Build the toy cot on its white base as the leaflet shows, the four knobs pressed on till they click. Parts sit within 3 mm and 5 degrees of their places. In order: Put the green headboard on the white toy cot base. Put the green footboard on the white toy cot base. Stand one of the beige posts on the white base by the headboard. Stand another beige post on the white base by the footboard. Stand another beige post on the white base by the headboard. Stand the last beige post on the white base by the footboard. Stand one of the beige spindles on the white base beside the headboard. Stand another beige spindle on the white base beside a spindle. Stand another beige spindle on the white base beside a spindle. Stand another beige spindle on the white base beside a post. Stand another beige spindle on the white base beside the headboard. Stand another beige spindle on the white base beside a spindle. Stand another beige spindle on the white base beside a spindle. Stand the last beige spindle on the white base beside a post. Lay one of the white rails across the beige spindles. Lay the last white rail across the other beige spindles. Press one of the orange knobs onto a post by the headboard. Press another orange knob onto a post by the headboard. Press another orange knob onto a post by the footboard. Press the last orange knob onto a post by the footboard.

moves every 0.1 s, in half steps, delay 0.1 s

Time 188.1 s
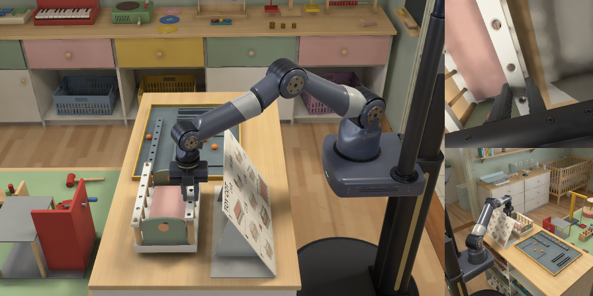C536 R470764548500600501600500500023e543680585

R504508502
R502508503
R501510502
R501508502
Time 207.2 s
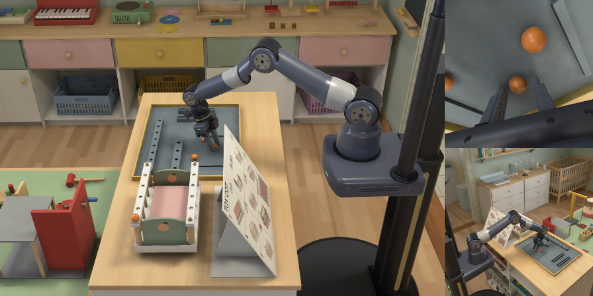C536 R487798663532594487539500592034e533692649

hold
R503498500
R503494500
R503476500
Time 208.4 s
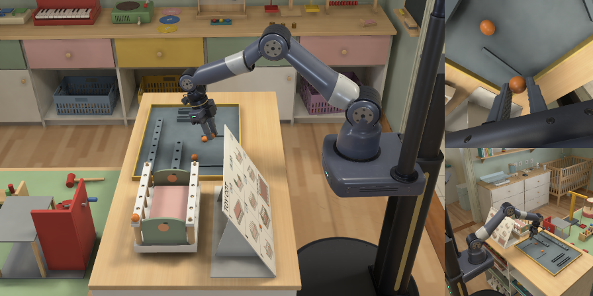C536 R485772643530594484548499588025e539676638

R489462395498516501500
R488466393498516501500
R490470392500516500500
R490474389500516500500
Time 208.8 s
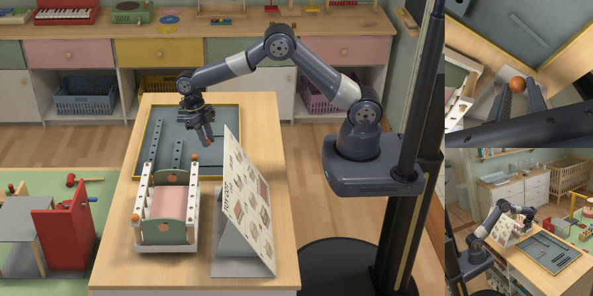C536 R482764620528594481558499581025e541670627

R489476390498516501500
R487478391498516501500
R487480389497516500500
R489482390497516500500
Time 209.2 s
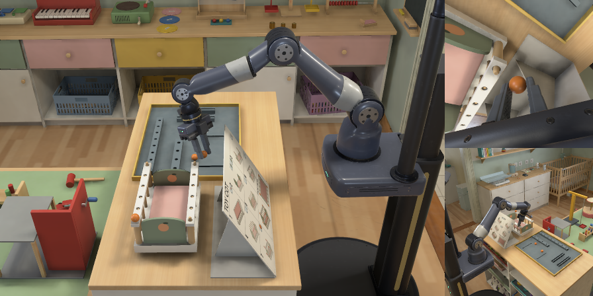C536 R479759596526594478568499574025e542669616

R489484387500518500500
R487488389500518500500
R487490389498516501500
R489490390498516501500
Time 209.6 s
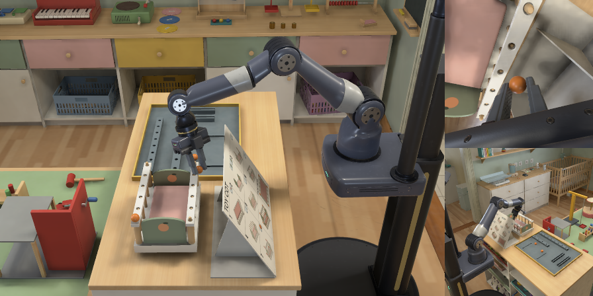C536 R476756571523594474577499564025e541672605

R489492390498516501500
R487496389498518501500
R489502390500518500500
R488506393500516500500
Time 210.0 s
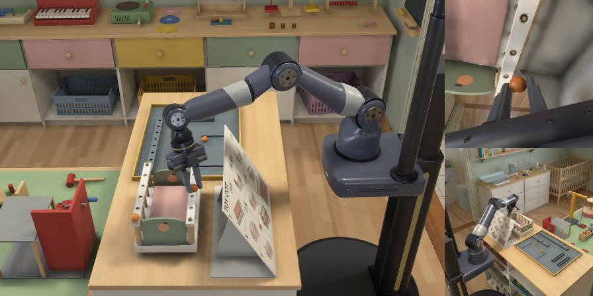C536 R474756546519594472584499554025e539679594

R488512403498514501500
R493518432498510501500
R498522464498506501500
R499514488
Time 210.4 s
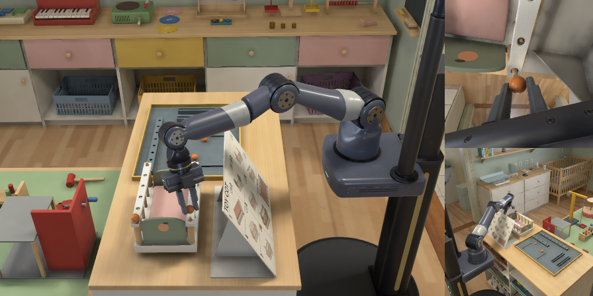C536 R472759528517594470589499546025e537691584

hold
R502498503
hold
hold
hold
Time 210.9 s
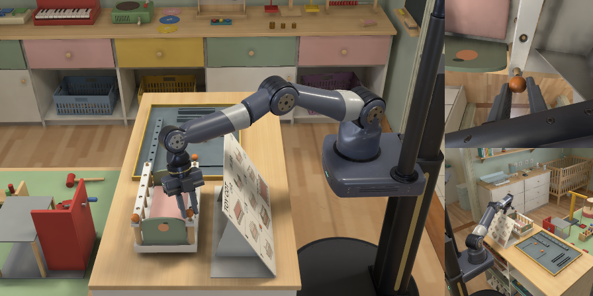C536 R471760527516594470589499546025e537693583

R502498506
hold
hold
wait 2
R502502503
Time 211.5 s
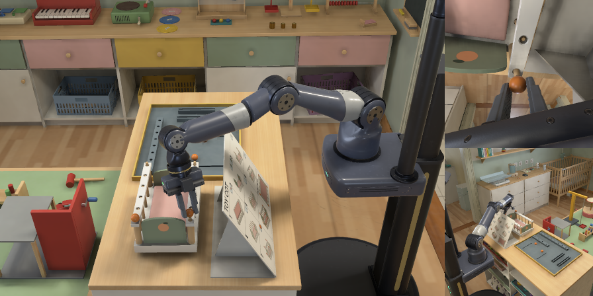C536 R471760527516594470589499546025e537692583

R502506503
R502508503
R501508502
R501510502
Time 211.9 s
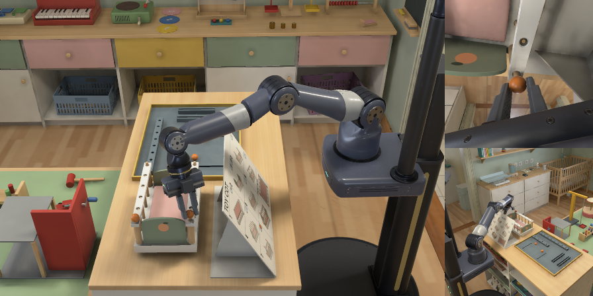C536 R471762528517594470589499546025e537692583

R501510502
R502508503
R502508503
R502508503
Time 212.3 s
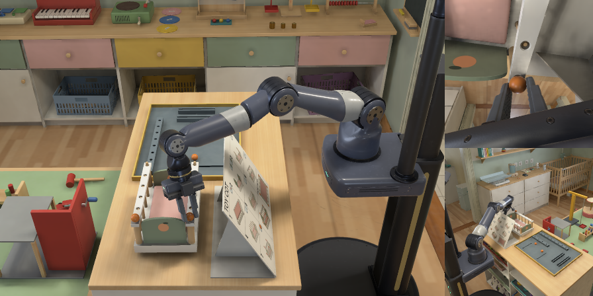C536 R471765528516594470589499546025e536693583

R503508500
R503510500
R502512503
R502508503
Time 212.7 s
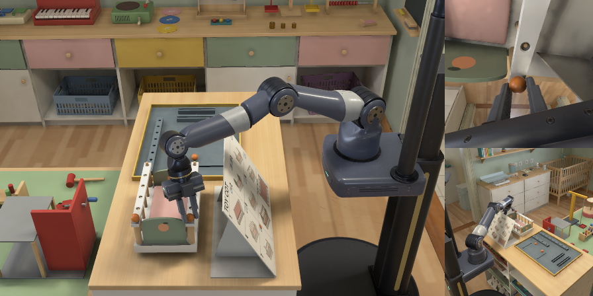C536 R471765527516594469589499546025e536694583

R501506502
R501502502
R502500503
R502498503
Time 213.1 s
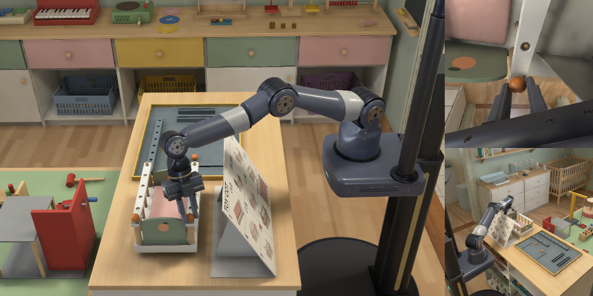C536 R471765528517594470589499546025e536694583

hold
hold
R504498502500500500517
hold
R501498502
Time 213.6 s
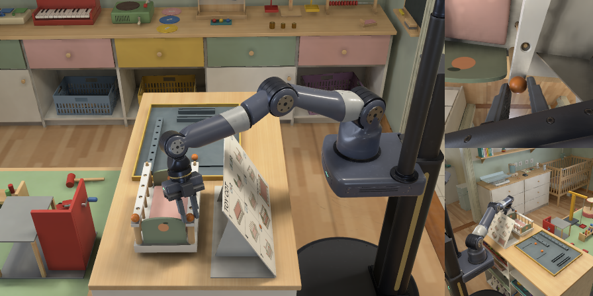C536 R471765528517594470589499546032e536694583

hold
hold
hold
R504488502
R504472502
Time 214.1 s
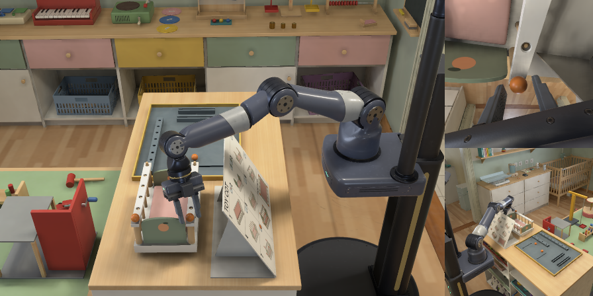C536 R471765528517594470589499546042e536694583

R500456513501500502500
R493448533501498502500
R485454559504494502500
R476472584505490504500
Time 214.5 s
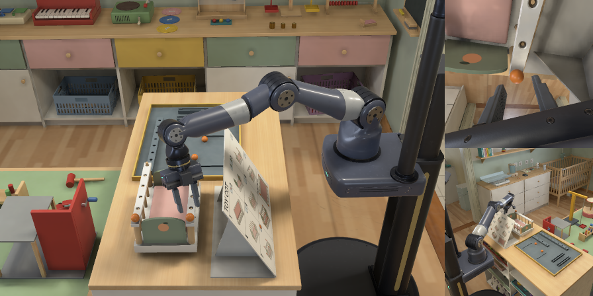C536 R470756532516594471588500547042e537690585

R474490601506486505500
R475500608509484505500
R478508605509482505500
R478512605510482507500
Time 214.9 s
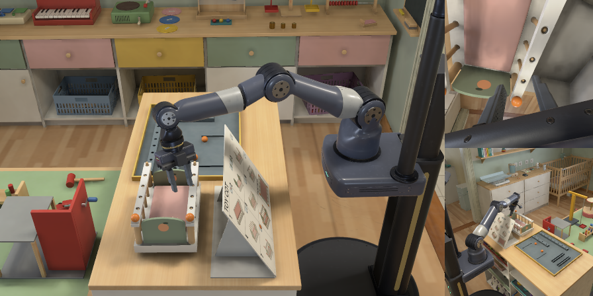C536 R464755553515596478583500556042e535687593

R482516607512480509500
R485518608512478509500
R490522609512476509500
R493524606511476511500
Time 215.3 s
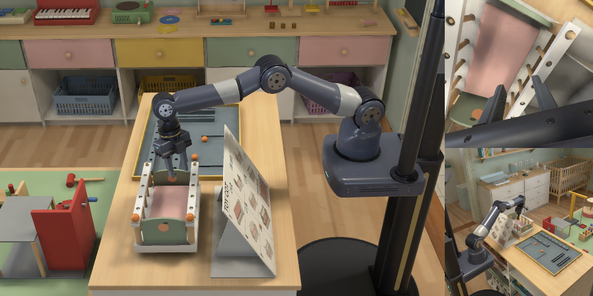C536 R459759576512598488573500568042e534685602

R497526608511474514500
R499528607511474514500
R504528603512472516500
R508530602512470516500
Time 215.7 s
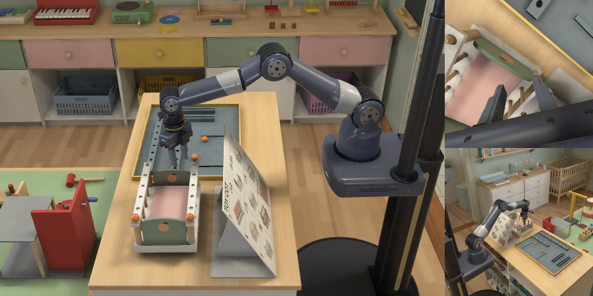C536 R458765599504600497558500581042e535679610

R511530600511470517500
R512532594509470518500
R514532590509470518500
R516534586507470520500
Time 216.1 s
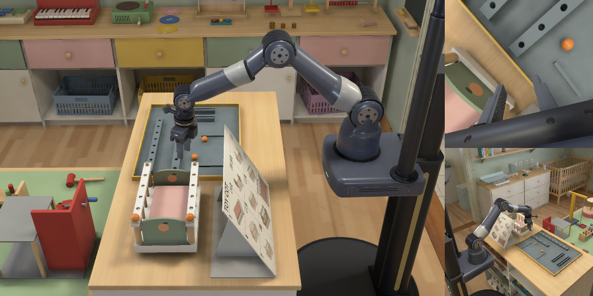C536 R460772620490599504538500593042e539672618

R516534583506470521500
R518536579505470519500
R517540575505470519500
R516544571502472519500
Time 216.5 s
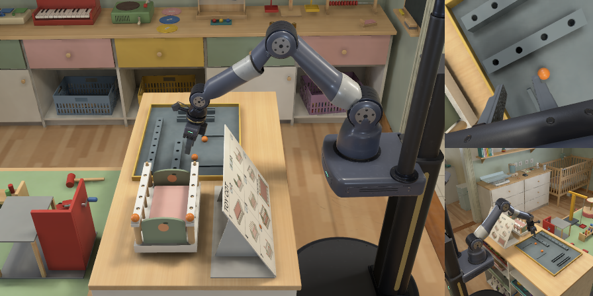C536 R463780638475597503516501599042e542669627

R514544555501478514500
R510540533502486509500
R504526512
R502510503
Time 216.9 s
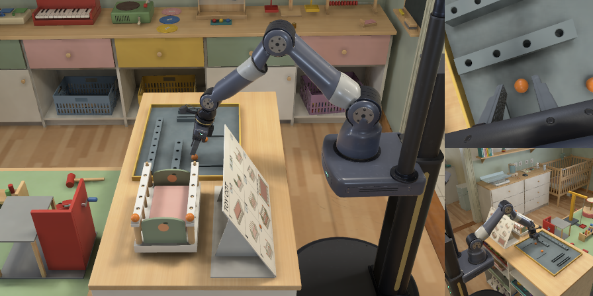C536 R465790648466594500502500600042e542671636

hold
hold
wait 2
R500498497
hold
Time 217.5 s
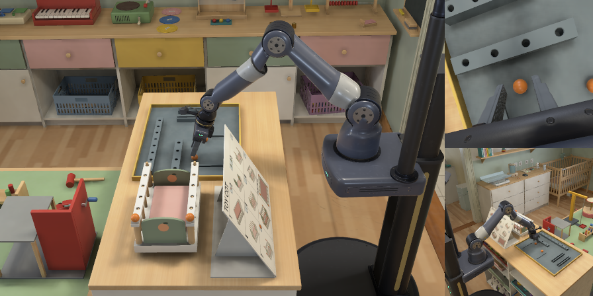C536 R465790648466594501502500600042e541672636

hold
hold
R503514500
R503528500
R502534499
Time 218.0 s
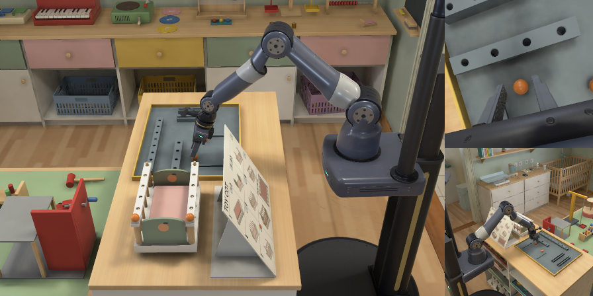C536 R465792648466594501502500600042e540673636

R502530499
R504518499
R503506500
hold
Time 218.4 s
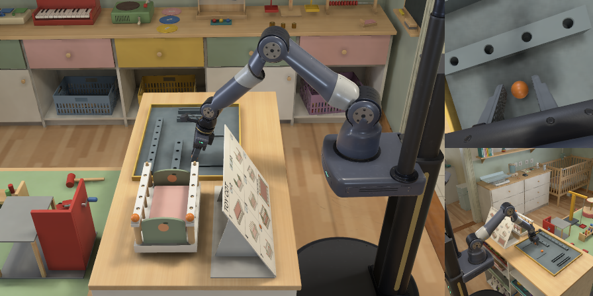C536 R466798648466594501502500600042e538676636

hold
R503498500500500500460
R503498500500500500460
R502498499500500500460
hold
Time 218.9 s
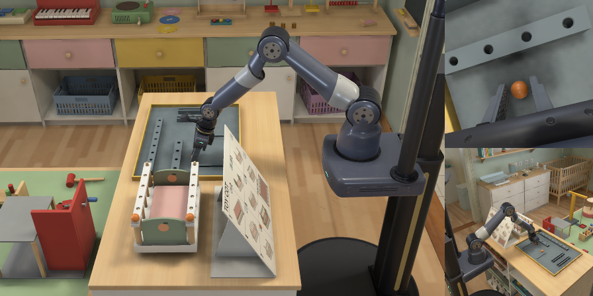C536 R466798648466594501502500600031e538677636

hold
hold
R503494500
R503474500
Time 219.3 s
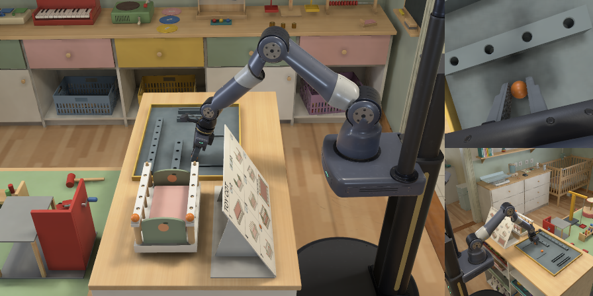C536 R465798647466594501502500600025e538677636

R500452497
R488436481500498500500
R474430462500496500500
R459432443500494500500
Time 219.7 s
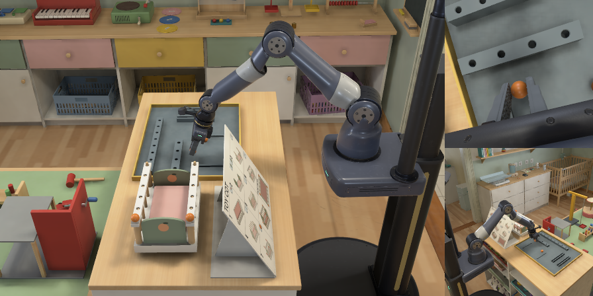C536 R463787645466594500501500600025e541672635

R449436431500494500500
R446438423500494500500
R443442420498494501500
R443446420498494501500
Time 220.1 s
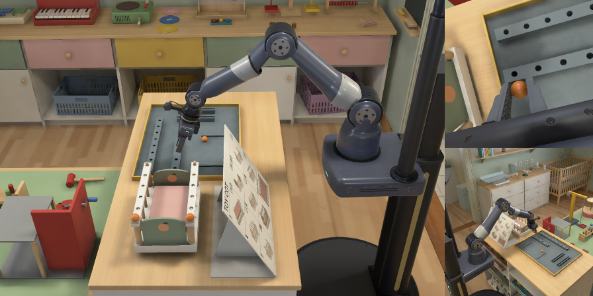C536 R452774629467594499496500600025e542669626

R443450420500494500500
R443454420500494500500
R441456420498492501500
R441462420500492503500
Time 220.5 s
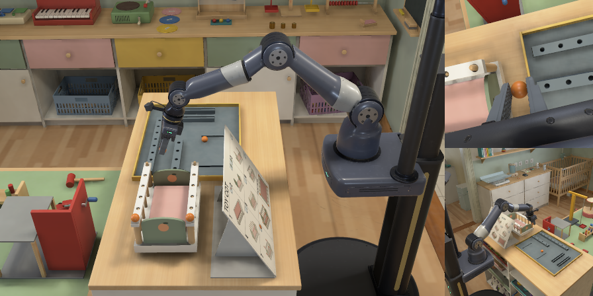C536 R440763611467594497492500600025e538674618

R447472425501494502500
R463492445500496500500
R480510470
R491508489
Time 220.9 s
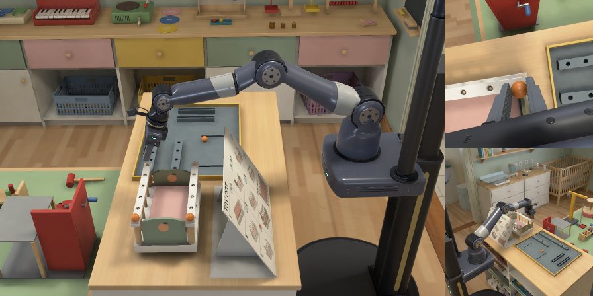C536 R430760597467594496488500599025e532685611

hold
hold
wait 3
R502500503
hold
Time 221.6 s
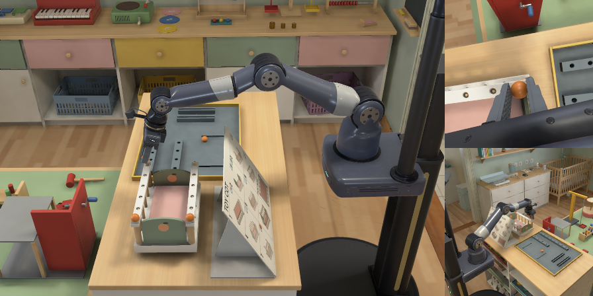C536 R429761596467594496488500599025e531687610

hold
hold
R502500503
R505504504
R505508504
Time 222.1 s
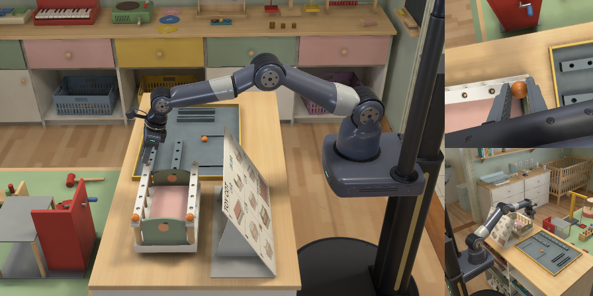C536 R429761597467594496488500599025e531687610

R504508502
R503510500
R503510500
R501508502
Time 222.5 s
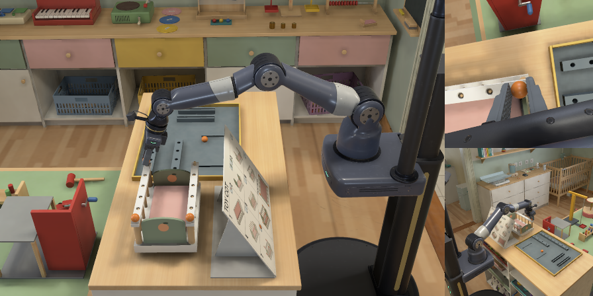C536 R429764597467594496488500599025e531687610

R501508502
R501508502
R503508500
R503510500
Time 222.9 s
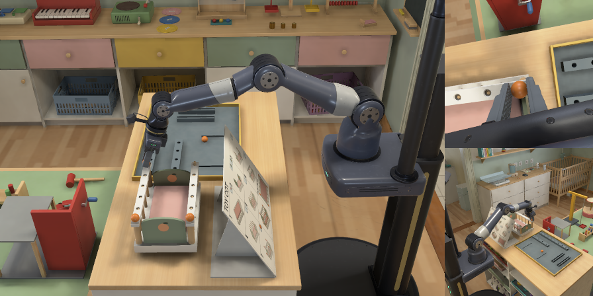C536 R429765597466594496488500599025e530688610

R503512500
hold
R504508502
R504504502
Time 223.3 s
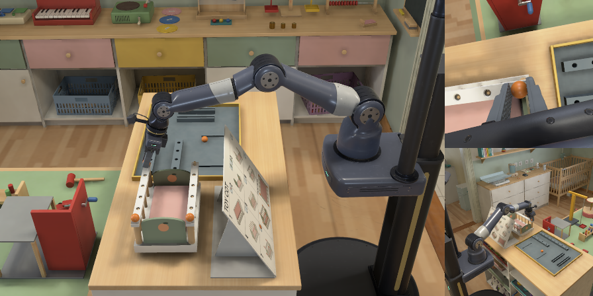C536 R429765597466594496488500599025e530688610

R501500502
hold
hold
R504498502
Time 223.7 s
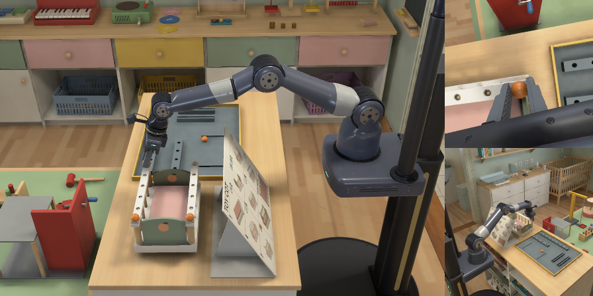C536 R429765597467594496488500599025e530689610

hold
hold
R503498500500500500517
hold
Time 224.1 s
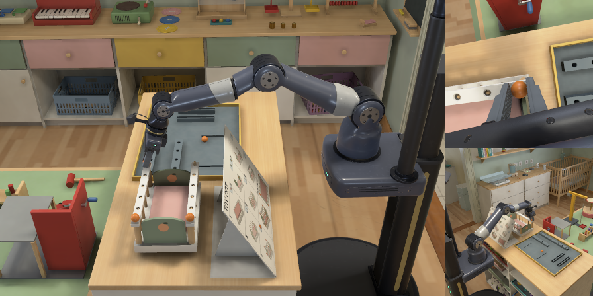C536 R429765597466594496488500599025e530688610

hold
R501498502
hold
hold
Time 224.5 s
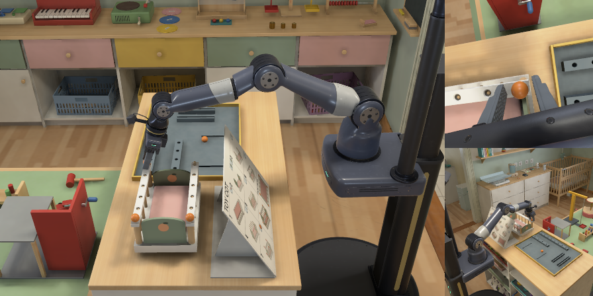C536 R429766597467594496488500599042e530688610

R502488503
R504470502
R507456510500502500500
R514454522500508497500
R527470548501518494500
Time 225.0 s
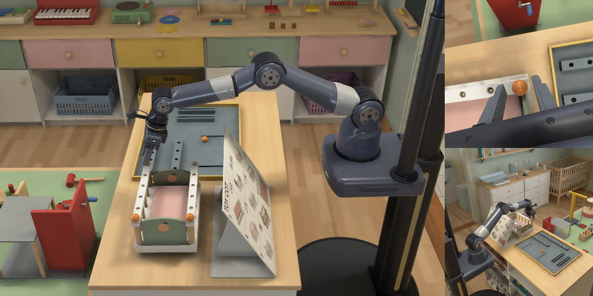C536 R430760597467594496488500599042e531686610

R542496574500528493500
R551516589500532490500
R554524593499534488500
R555528591499536488500
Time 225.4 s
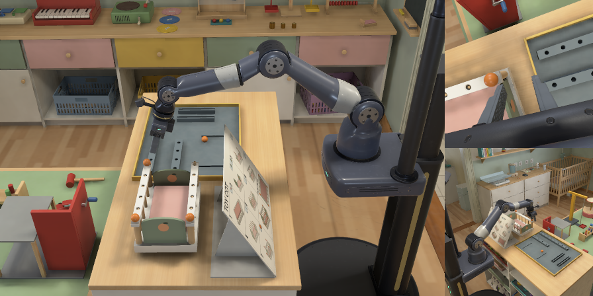C536 R437759611471596502506500600042e535678616

R554530590499534488500
R554532590497534490500
R554534590497536490500
R553534588497534490500
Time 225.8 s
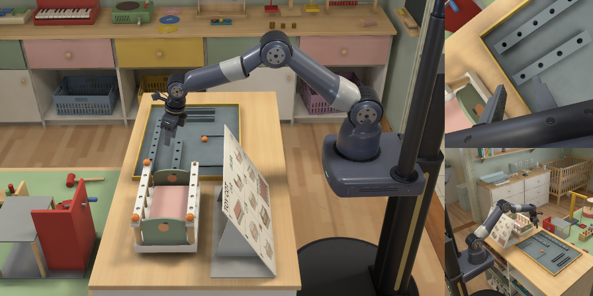C536 R448766631481598506532501595042e538674624

R553534588494534489500
R554536587493534490500
R554538587495534491500
R550540585495534491500
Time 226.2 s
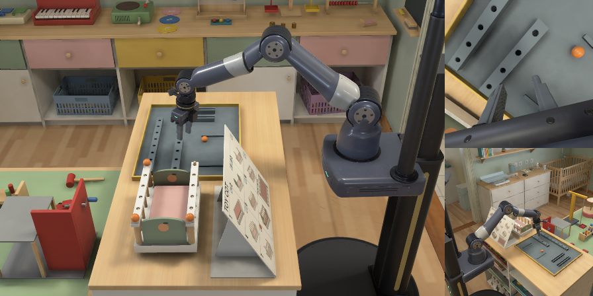C536 R460773650490599506556501583042e539674634

R550542585494534492500
R549544581492532493500
R549546576492530493500
R538544559495524496500
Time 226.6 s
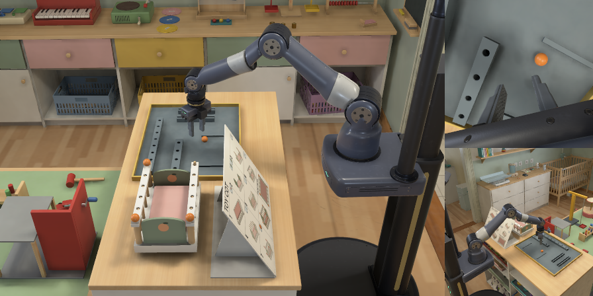C536 R470783669497600503575500566042e539678645

R521536534498514497500
R511524514499506498500
R504508505
hold
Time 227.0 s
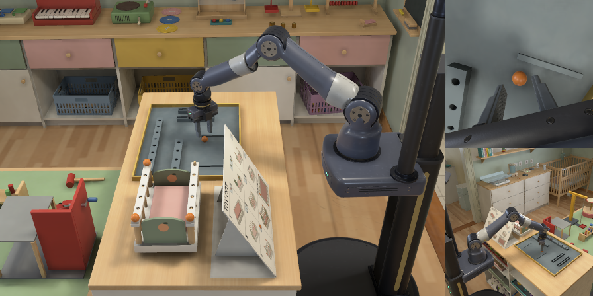C536 R475791677500600500582500557042e539682651

R502498499
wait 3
R503498498
hold
R502498499
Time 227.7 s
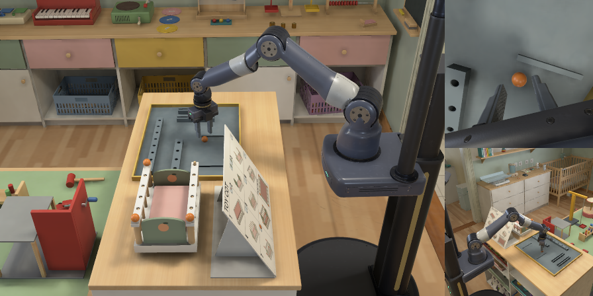C536 R475791677500600500582500557042e539682651

hold
hold
R502512499
R502528499
R503534500
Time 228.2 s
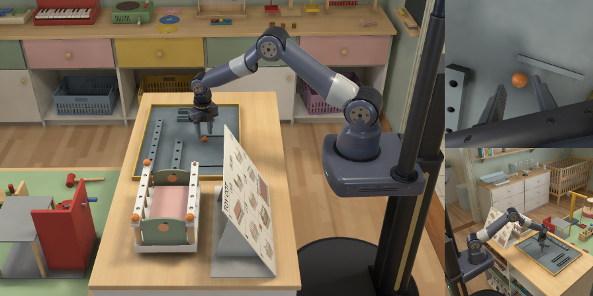C536 R475793677500600500582500557042e538683651

R503530500
R503518500
hold
hold
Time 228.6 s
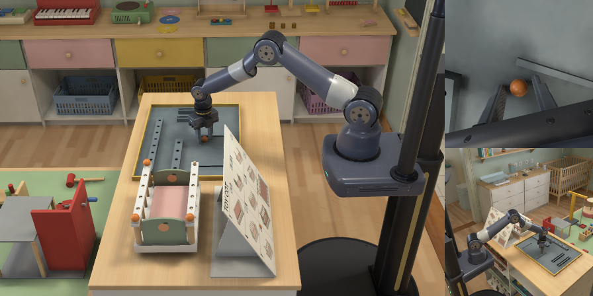C536 R475799677500600500582500557042e537687652

hold
R502498499500500500460
R502498499500500500460
R502498499500500500461
hold
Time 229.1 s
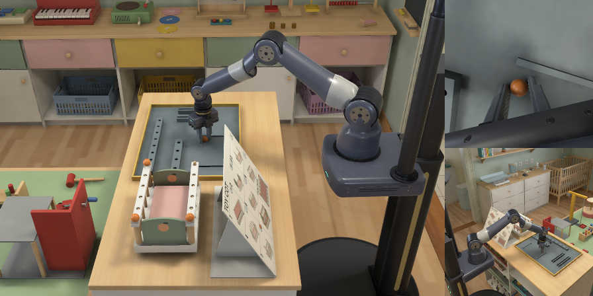C536 R475799677500600500582500557026e537687652

hold
hold
R503486500
R503464500
R500446487500502500500
